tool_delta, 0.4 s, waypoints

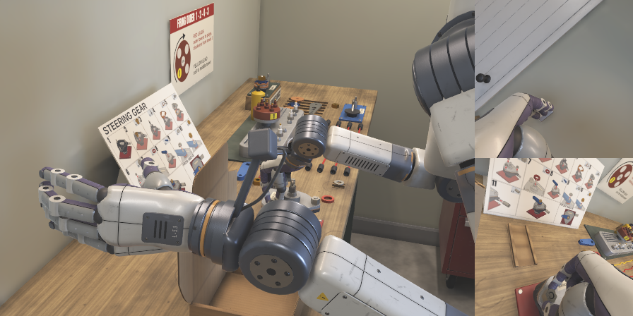R 98 615 1184, 0 100 -1, -50 1 87, 7, tips 15 31 124, 16 62 125, 6 45 63, -10 41 57, -22 41 51. L -146 267 573, -58 -3 81, 81 9 58, 96, tips 15 12 123, 21 -106 124, 4 -106 125, -13 -107 122, -28 -104 102. Base. Camera 725, 1 39 92, 100 -2 0

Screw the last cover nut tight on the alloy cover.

R499501500499499446504t500498500i501503500m500499500r501499500l500500500 L501501500500500500500 B500500500
